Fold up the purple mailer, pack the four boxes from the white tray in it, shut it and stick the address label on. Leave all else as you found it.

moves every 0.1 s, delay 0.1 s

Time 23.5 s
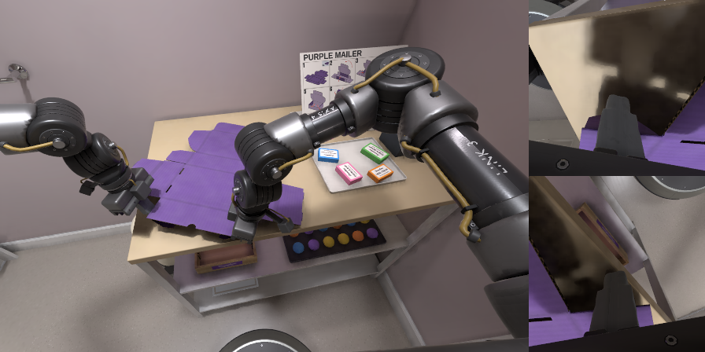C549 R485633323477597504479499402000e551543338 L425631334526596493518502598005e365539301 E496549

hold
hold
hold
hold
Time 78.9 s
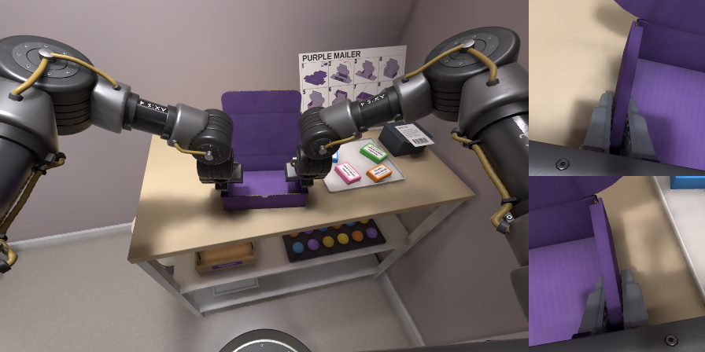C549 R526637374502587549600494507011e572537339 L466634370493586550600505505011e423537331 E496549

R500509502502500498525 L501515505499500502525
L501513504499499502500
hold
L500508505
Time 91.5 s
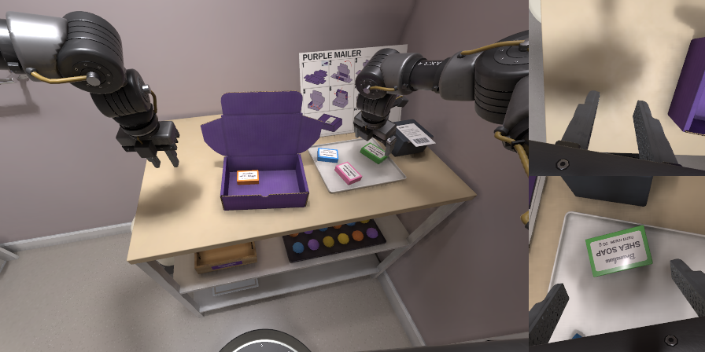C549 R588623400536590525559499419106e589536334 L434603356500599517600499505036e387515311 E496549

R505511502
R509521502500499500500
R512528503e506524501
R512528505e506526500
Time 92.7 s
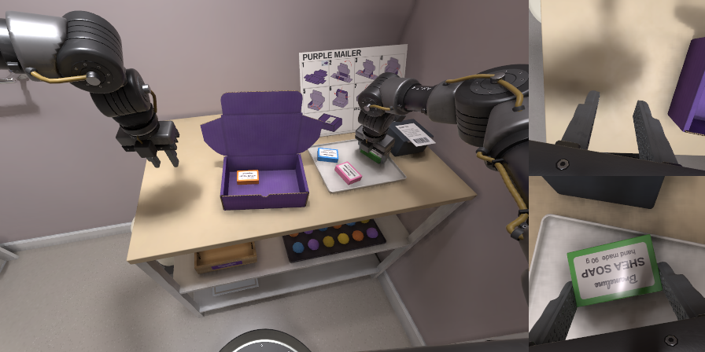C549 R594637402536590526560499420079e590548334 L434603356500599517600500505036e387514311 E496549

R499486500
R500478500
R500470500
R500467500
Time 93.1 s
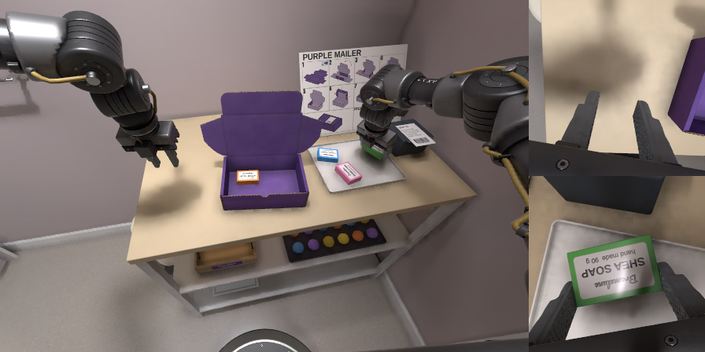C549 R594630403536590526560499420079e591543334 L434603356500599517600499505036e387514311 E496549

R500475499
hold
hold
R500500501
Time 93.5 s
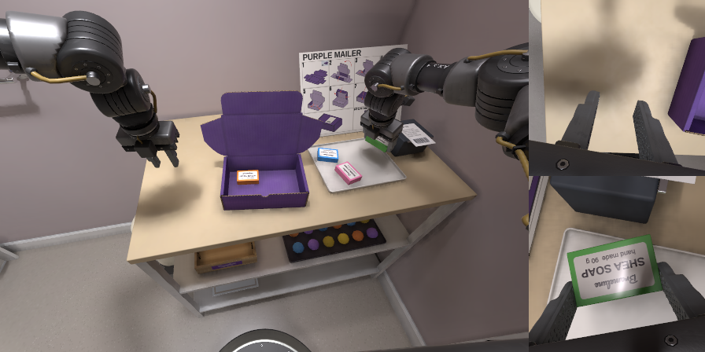C549 R594624402536590526560499420079e592539333 L434603356500599517600499505036e387514311 E496549

hold
R497488498501499500500
R492468494501496500500
R479459486500491501500
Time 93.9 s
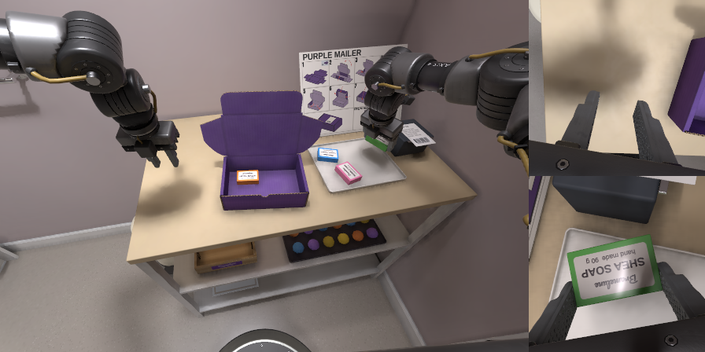C549 R593620402535590527562500421079e593536332 L434603356500599517600500505036e387514311 E496549

R462468474500484501500
R448482464500479501500
R442491461500476501500e508478491
R442496460499475501500e500478494
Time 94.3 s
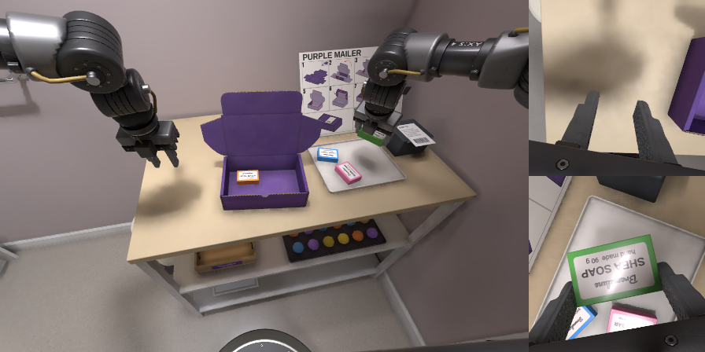C549 R575610391526590536579501439079e598527328 L434603356500599517600499505036e387515311 E496549

R441498459499475501500e495482497
R440498458499475502500e493489499
R439497458500475502500e490490501
R439498459500475502500
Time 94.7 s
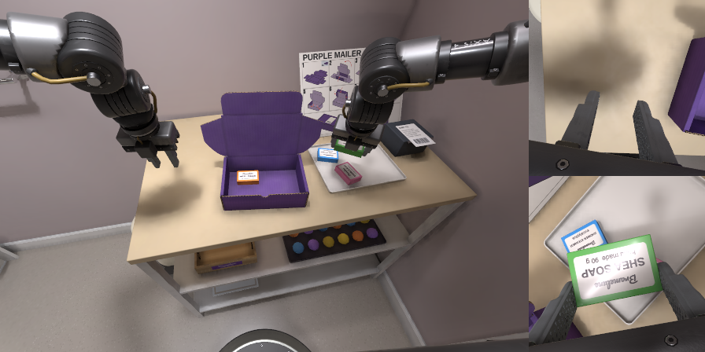C549 R553609375512590542595502468079e596521328 L434603356500599517600499505036e387515311 E496549

R438498463500476501500
R435499476499479500500
R432501495499483499500
R433506513500488498500e443504514
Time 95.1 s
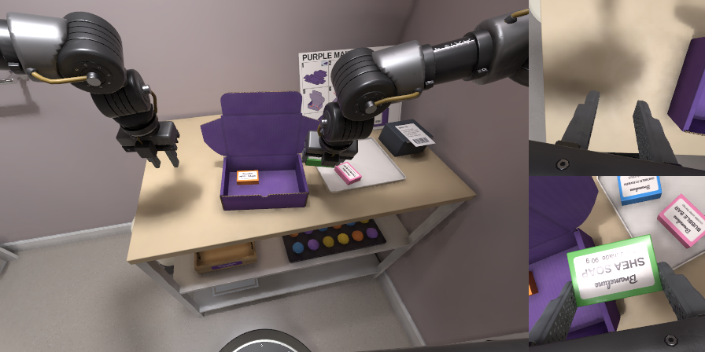C549 R529609366500590543600502495079e582520332 L434603356500599517600500505036e387515312 E496549

R437511523500491498500e440509512
R449525523501494498500
R468543516501496499500e466540513
R486556507
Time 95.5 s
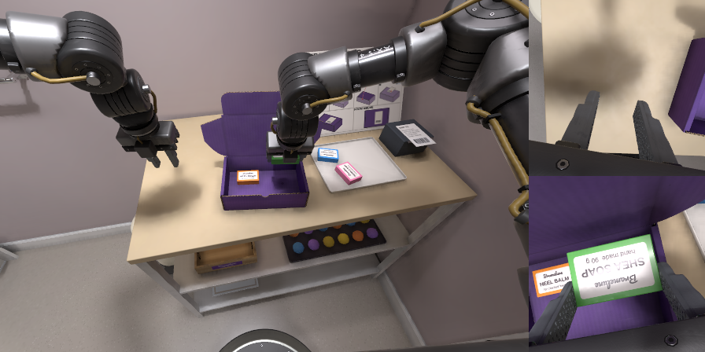C549 R509618373499590543600499505079e564527336 L434603356500599517600499505036e387515311 E496549

R496556503
R501546501
R501535500
R501522499
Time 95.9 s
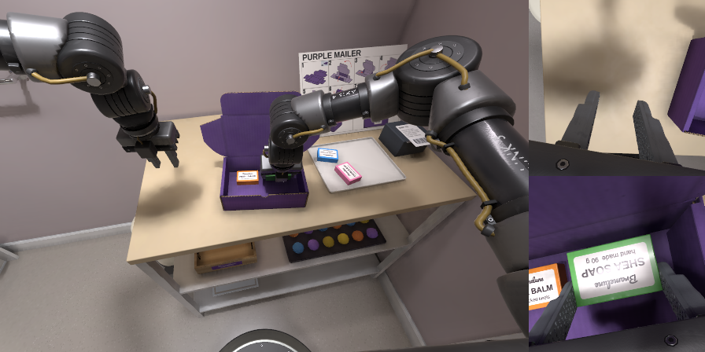C549 R508636374498590543600499505079e561542338 L434603356500599517600500505036e387515311 E496549

hold
hold
R501502499499500500500
hold
R501503499499500500514
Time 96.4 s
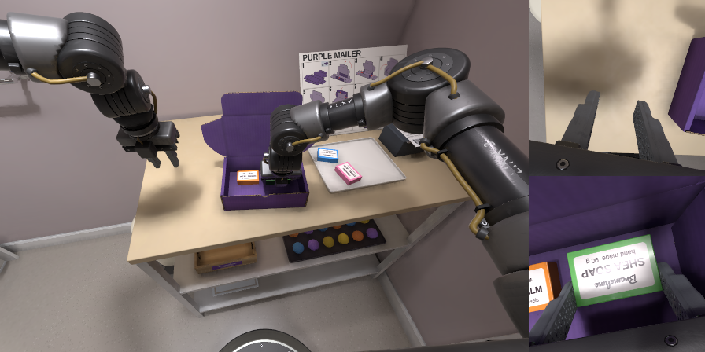C549 R508638374498590544600499505079e561544339 L434603356500599517600499505036e387515312 E496549

R501503499499500500510
hold
hold
L500500500
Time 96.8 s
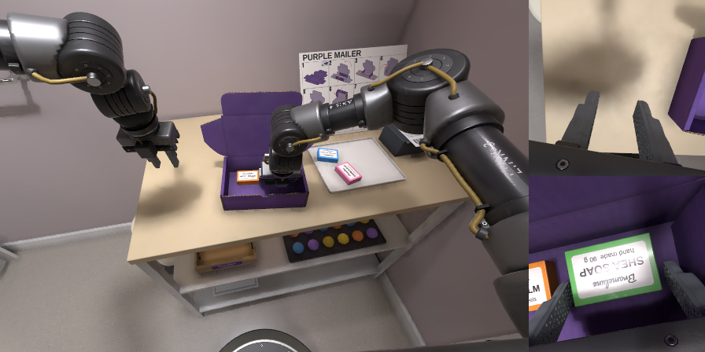C549 R508639374498590544600499505089e561544339 L434603356500599517600499505036e387515311 E496549

hold
R500498500
R500486499
R500470499
R500453498
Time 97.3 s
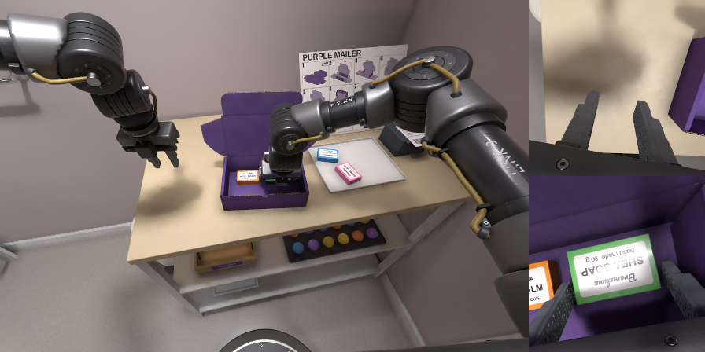C549 R508634374498590543600499505089e561541338 L434603356500599517600499505036e387515311 E496549

R503444495499501500503e507457493
R516444489495503501500
R533452482490506501507
R552470477485508502500
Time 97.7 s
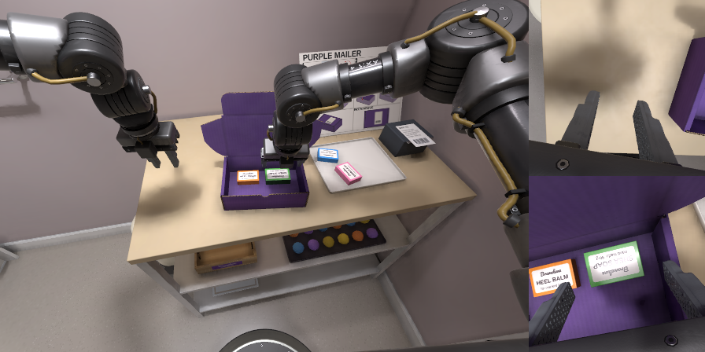C549 R513614370499592539600501502096e569526336 L434603356500599517600499505036e387515312 E496549

R564485478482510502500e557482485
R570497491484508502500e556487483
R569501507488506501500e550495484
R567503522492504500500e544503486
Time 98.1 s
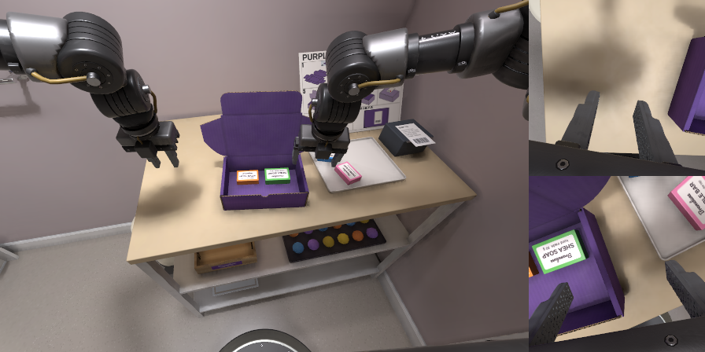C549 R538610366500598520600502491096e590520330 L434603356500599517600500505036e387515311 E496549

R562504531494503500500e532507490
R549506545496503499500e509512500
R532508556497504499500
R513511562499505498500
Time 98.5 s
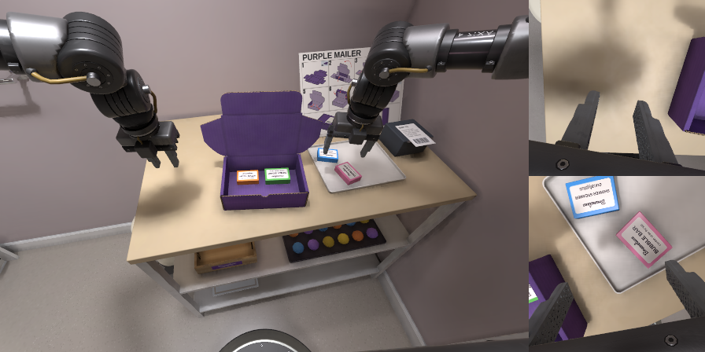C549 R556612379500599514599502487096e597523328 L434603356500598517600500505036e386515312 E496549

R499513561500504498500
R490520544501503498500
R487525525
R491520509
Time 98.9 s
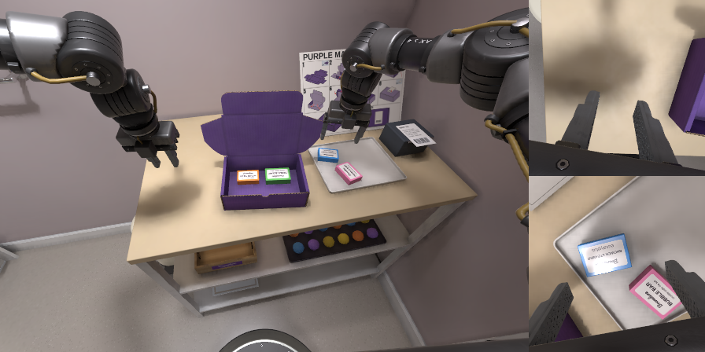C549 R557618398503599512598500482096e581531335 L434603356500599517600499505036e387514311 E496549

hold
hold
hold
hold
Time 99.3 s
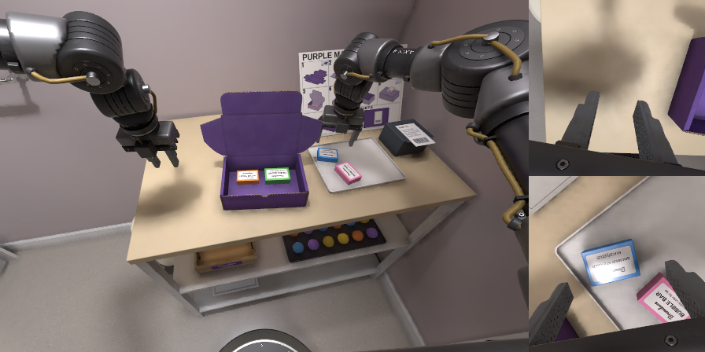C549 R555622400503599513598499482096e577535337 L434603356500599517600500505036e387515311 E496549

R499500500
hold
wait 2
R497512500
R495523501500499500497
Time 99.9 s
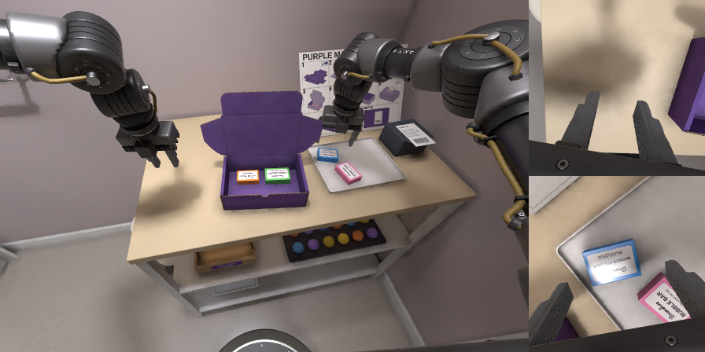C549 R555622400503599513598499482096e577535336 L434603356500599517600499505036e387515311 E496549

R496531502
R498530503
R499526502
R500520502500500500460
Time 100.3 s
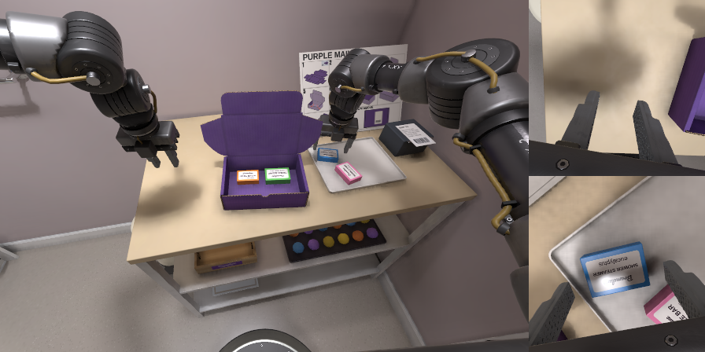C549 R553633401503599513599499483093e574543338 L434603356500599517600499505036e387515311 E496549

R500512501500500500460
R500505501500500500460
R500502500500500500490
R500501500500500500490
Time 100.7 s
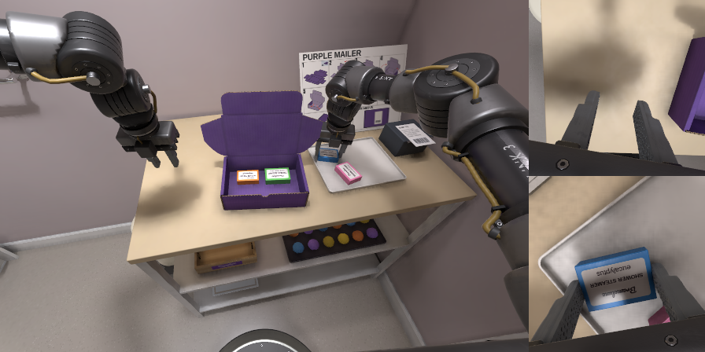C549 R554637401503599513599499483069e573546339 L434603356500598517600499505036e387515312 E496549

R500499500500500500490
R500495500
R500487500
R499478500
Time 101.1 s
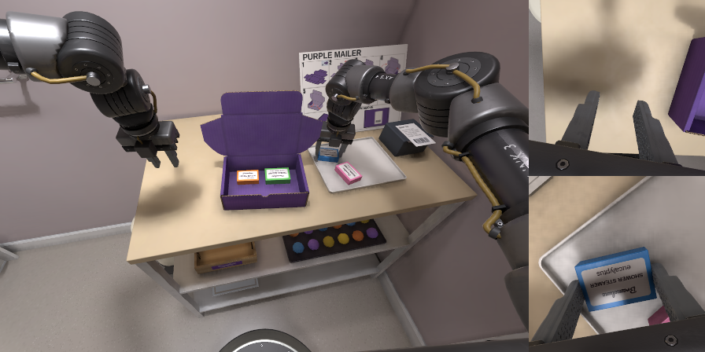C549 R553636401503599513599499483069e573545338 L434603356500599517600499505036e387515311 E496549

R499469500
R500466499
R500476500
R500489499
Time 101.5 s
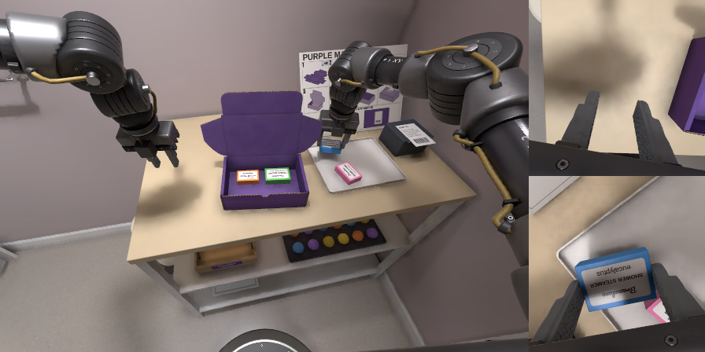C549 R553624401503599513599499483069e574537337 L434603356500599517600499505036e387515311 E496549

hold
hold
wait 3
R501500500
hold
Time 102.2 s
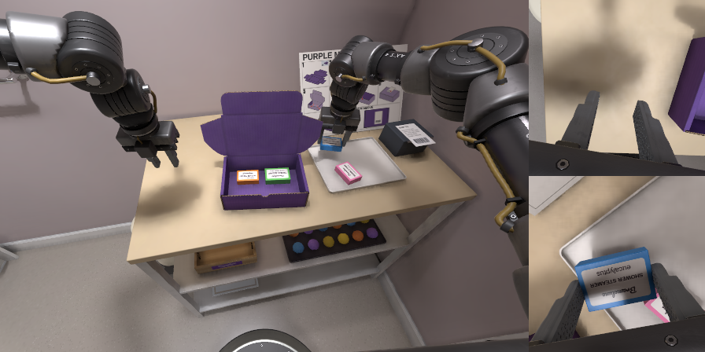C549 R553623401503599513599499483069e574537337 L434603356500599517600499505036e387515311 E496549

hold
R500499499
hold
hold
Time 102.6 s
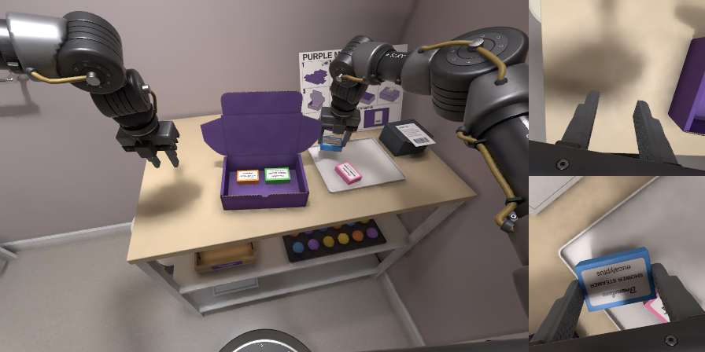C549 R553623401503599513599499483069e574537337 L434603356500599517600499505036e387515311 E496549

R510484488
R519470474500499500500
R519466455501498501500e559464478
R509475441500496502500
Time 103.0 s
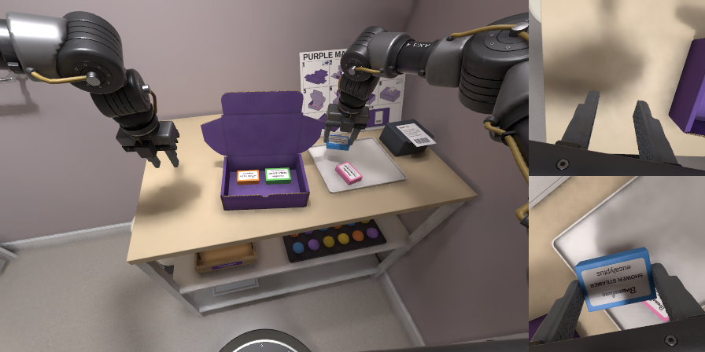C549 R558615393503599514599499484069e587529333 L434603356500599517600499505036e387515311 E496549

R491483435499496502500
R473487440499495501500
R455490450499495500500
R444491459499494500500
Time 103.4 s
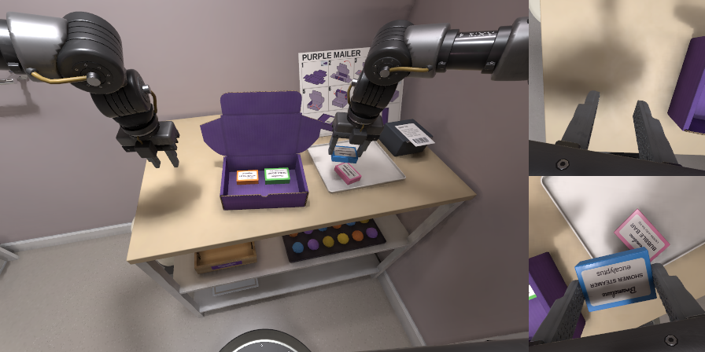C549 R551610371500599514599501490069e597523327 L434603356500599517600500505036e387515311 E496549

R436494469499495500500e458490512
R433497478499495499500e445482511
R430500486500495499500e436485511
R429502492500496500500e434493509
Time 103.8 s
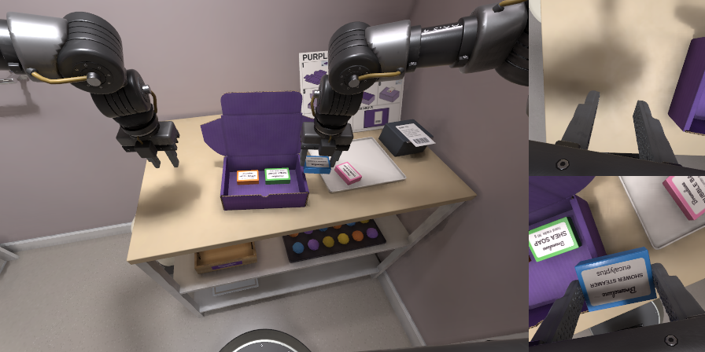C549 R526609361501599513600500497069e578518332 L434603356500599517600500505036e387515311 E496549

R428503496500496500500
R430504497500496500500
R431506497500496500500
R435512497500496500500
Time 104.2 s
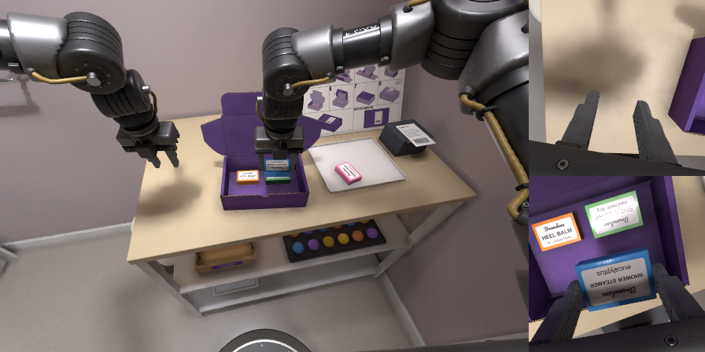C549 R499610360500599513600499502069e553519333 L434603356500599517600500505036e387515311 E496549

R450530497
R470548498501498500500
R488556500
R498552501
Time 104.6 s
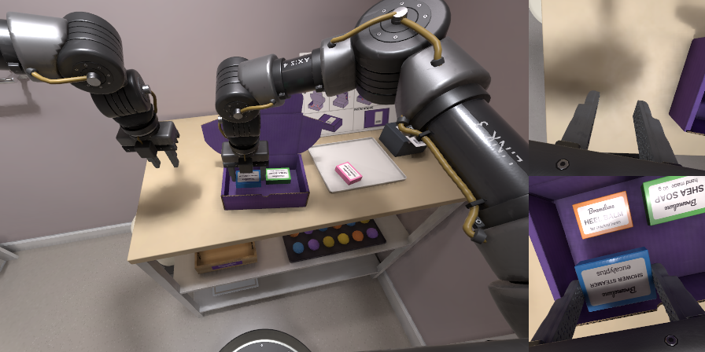C549 R485625359501599513600499505069e538531334 L434603356500599517600499505036e387515311 E496549

R502541501
R502529499
R501515499
hold
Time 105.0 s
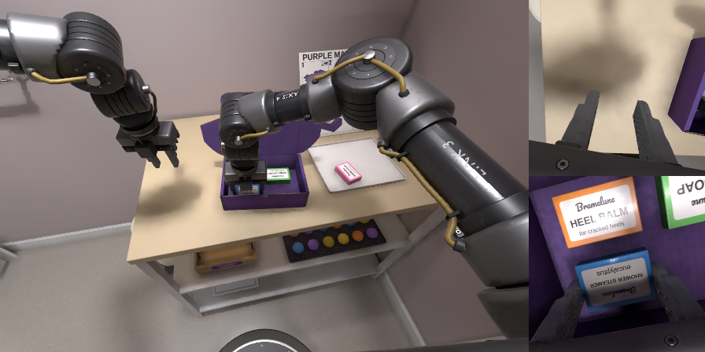C549 R485637359500599514600499505069e537540335 L434603356500599517600499505036e387515312 E496549

hold
hold
R501505499500500500514
R501504499500500500510
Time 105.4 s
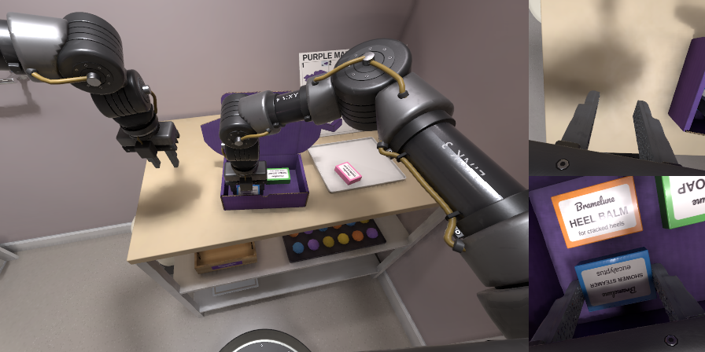C549 R485637359500599514600499505069e537540335 L434603356500599517600499505036e387515312 E496549

hold
R500502501
R500498500
R500486499
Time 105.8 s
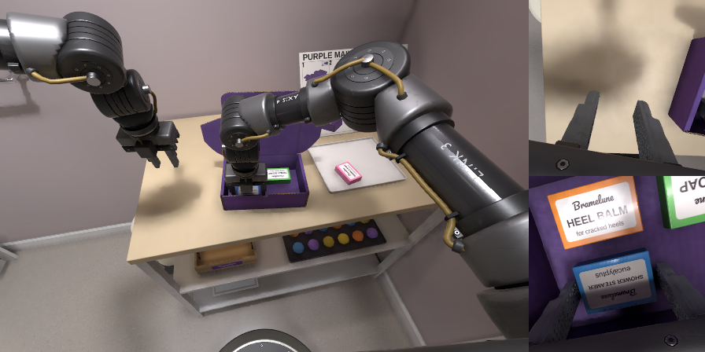C549 R485638359500599513600499505079e537541335 L434603356500599517600499505036e387515311 E496549

R500472498
R500455498
R503447497500500500504
R516445499500501500500
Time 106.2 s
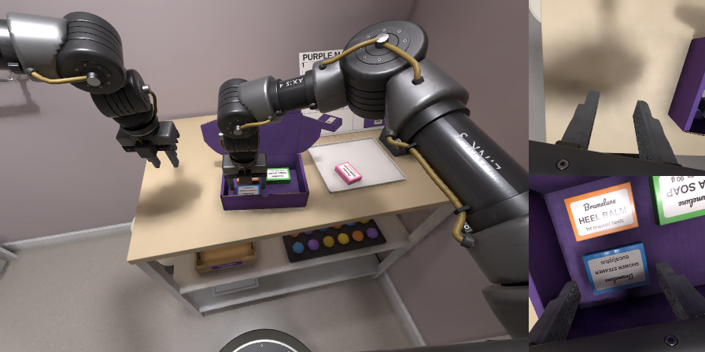C549 R485626358500599514600499505079e538534335 L434603356500599517600499505036e387515311 E496549

R532453500501503500510
R551469503502504501500
R563486504502505501507
R570496505502506501500e566492499
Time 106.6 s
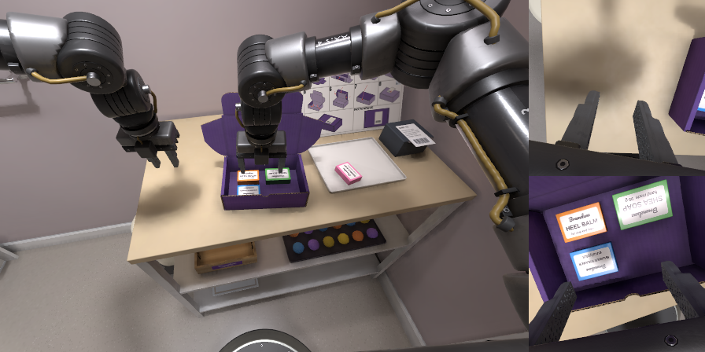C549 R498610359500599516600500501095e551522334 L434603356500599517600499505036e387515312 E496549

R570498505502507501505
R569498507502511501500
R566498511502516500500
R559500516500525500500e539500491
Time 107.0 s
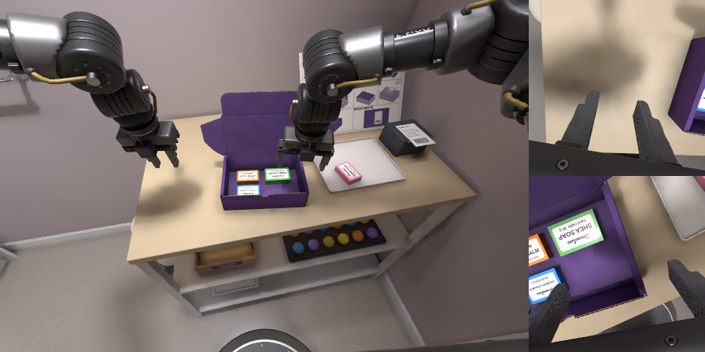C549 R525609361500598519599502489101e576520333 L434603356500599517600499505036e387515311 E496549

R551502520499532500500e522494492
R544502522498536500500e511495495
R540502522498537500500e507500498
R540501522497537500500
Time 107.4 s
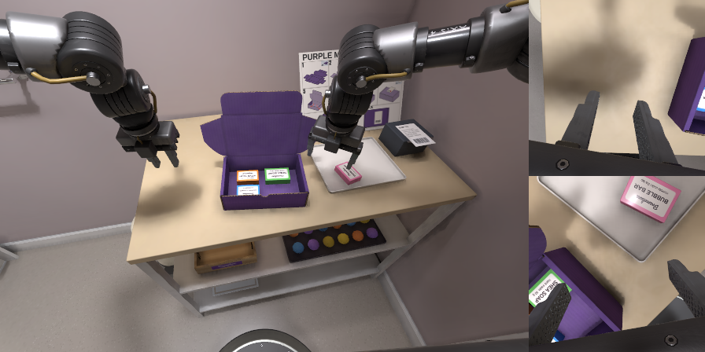C549 R546610370508599515583502445101e588519329 L434603356500599517600499505036e387515311 E496549

R540503522497537500500
R538508521498535500500
R533516518499530500500
R523524512499520500500
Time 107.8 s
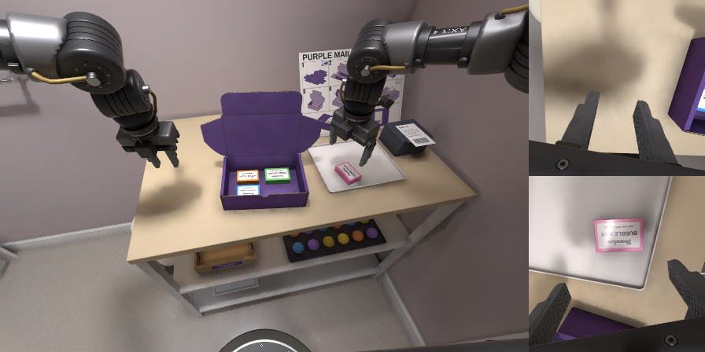C549 R559612377512599508554500416101e590522330 L434603356500599517600500505036e387515311 E496549

R513529507500511500500
R504521502
hold
hold
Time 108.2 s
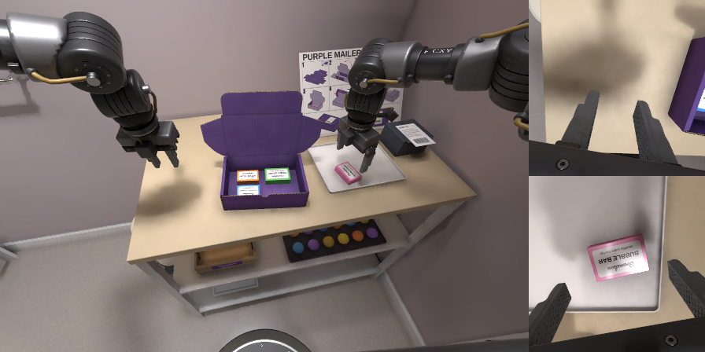C549 R564621379513599505541500409101e590530332 L434603356500599517600500505036e387515311 E496549

hold
R500500500
R500502500
R502512500
